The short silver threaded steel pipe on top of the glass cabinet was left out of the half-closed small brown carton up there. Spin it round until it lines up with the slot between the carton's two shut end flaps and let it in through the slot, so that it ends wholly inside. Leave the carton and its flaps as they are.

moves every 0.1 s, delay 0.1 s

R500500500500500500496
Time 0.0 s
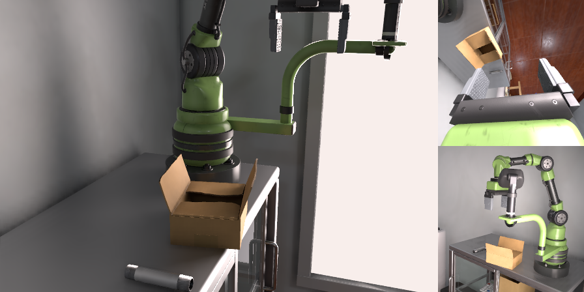C516 R539508428500600500595500468094

R496504496500504500500
R488509491500510500494
R478517483500517500500
R469524476500522500493
R464529471500524500500
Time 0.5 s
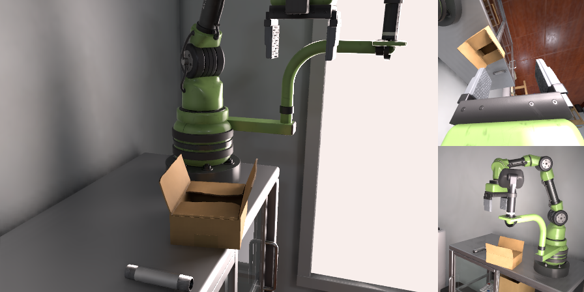C516 R533512424500600500589500454077

R461531468500525500493
R459532468500525500500
R459532468500525500493
R459533468500525501500
R460533468499525501494
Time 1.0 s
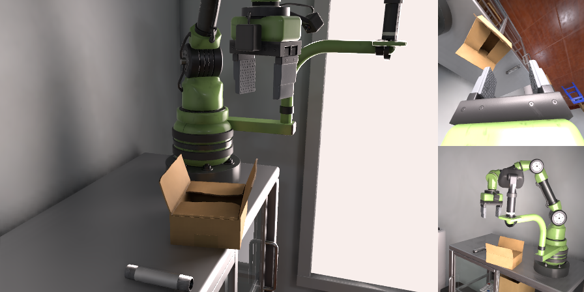C516 R516526410501600501567500425063

R460534468499525501500
R461535468499525500493
R461536469500526500500
R461537469500526500500
R462538470500525501500
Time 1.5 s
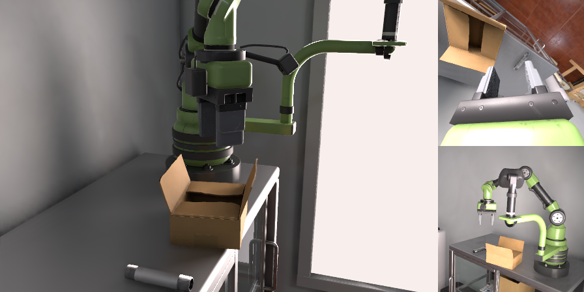C516 R500540397501600501535500406050

R464539470499525501500
R465542471499525501500
R467544473499525500500
R471544477499525500500
R476543481499525500500
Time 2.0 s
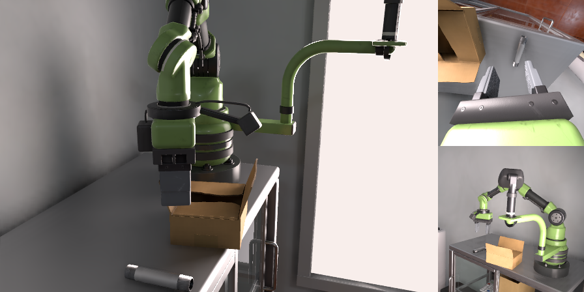C516 R485558386501600500500500400050

R483538486500524500500
R489533490500522501500
R495524494500518501500
R498516497499512501500
R499508499499506500500
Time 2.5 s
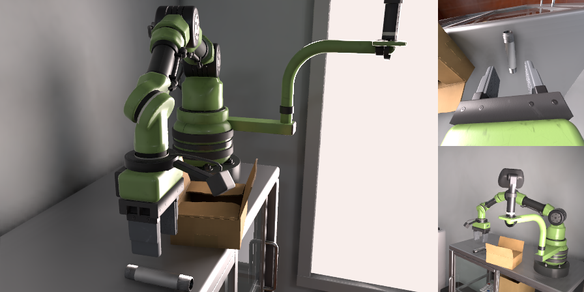C516 R481570382500600500471500404050

hold
hold
hold
R500502499500500500494
R501513500
R502525500
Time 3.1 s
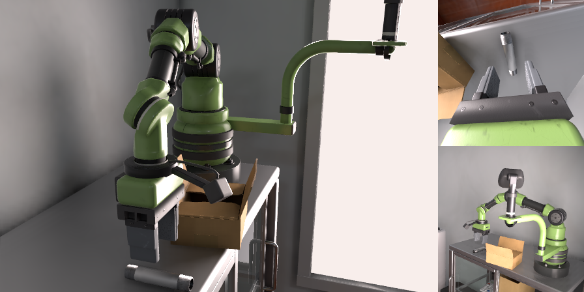C516 R481572382500600500469500405044

R502531501
R502531500
R501524500
R501516500500501500497
R500508500
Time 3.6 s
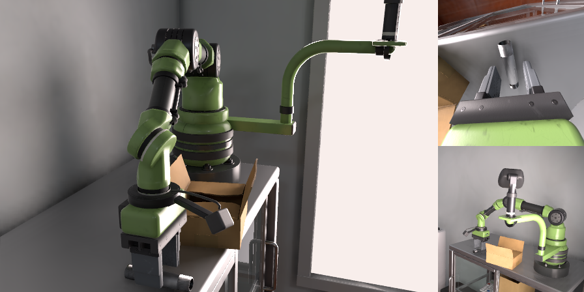C516 R481583382500600500469500405044

hold
hold
R500501500500500500471
hold
R500500500
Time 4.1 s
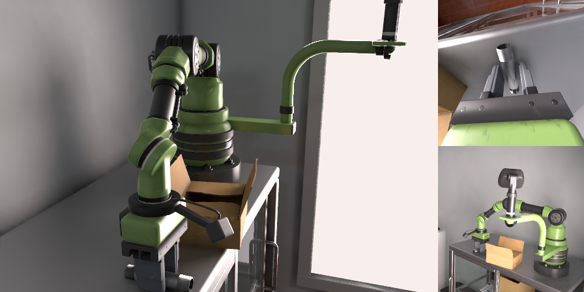C516 R481584382500600500468500405020

hold
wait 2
R500490501500499500500
R501477502
R503460506500498500500
R505449511500497500500
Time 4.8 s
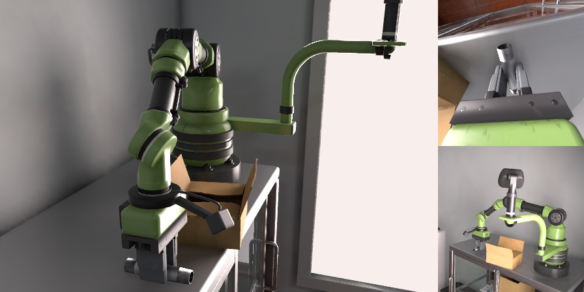C516 R482578383500600500469500405020

R508444520500496500500
R511444527500496500500
R515449536501496500500
R517455543501496500500
R520463549501495500500
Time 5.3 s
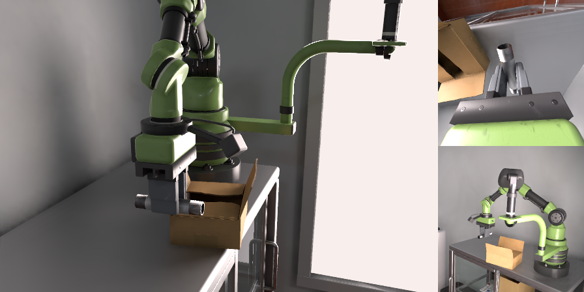C516 R486556394500600499475499403020

R522471554501495500500
R524481557501496500500
R524490558501496500500
R522500554501496499500
R519507546501496499500
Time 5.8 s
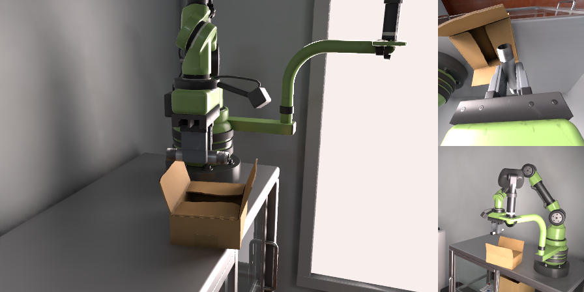C516 R496549417500600500481500402020

R514512534500496500500
R509514523500497500500
R505512513
R503508507
hold
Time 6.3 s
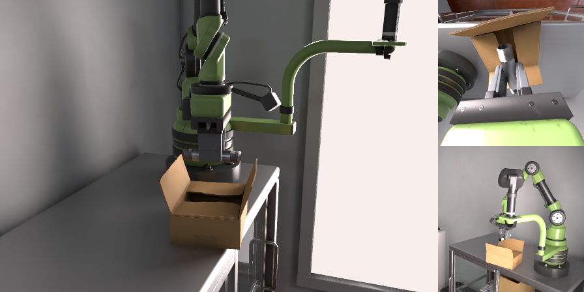C516 R500553426500600500485500401020

R501502501
hold
hold
hold
R499511501500499500500
R499523503
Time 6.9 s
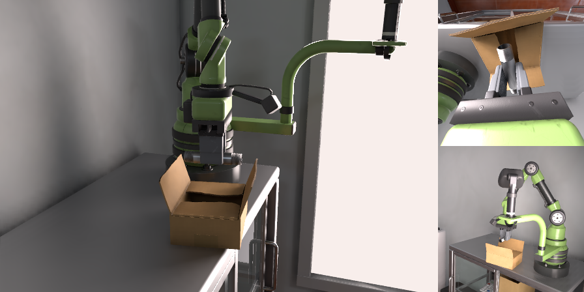C516 R500554427500600500485500401020

R499533503
R499536502
R500533501
R500526501
R500517500
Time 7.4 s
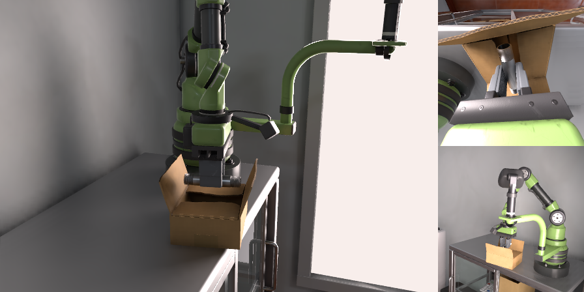C516 R500567427500600500486500401020

R500510500
R500505500
R500502500
hold
hold
